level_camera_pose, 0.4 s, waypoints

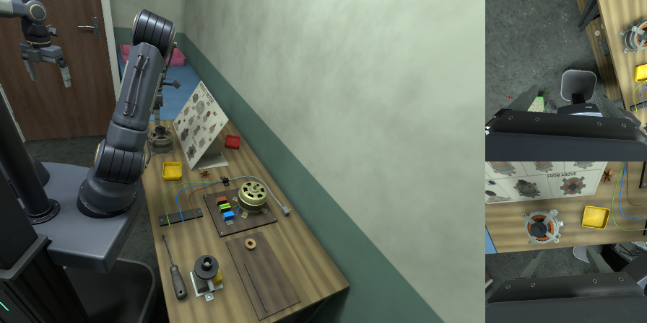R -275 553 933, 0 100 0, 41 0 -91, 80. L -627 440 885, 0 100 0, 100 0 -9, 110. Base. Camera 780, 11 61 78, 98 -18 0
R431638483500600500541500409080 L343610471500600500600500491110 B500500500

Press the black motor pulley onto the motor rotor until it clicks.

done
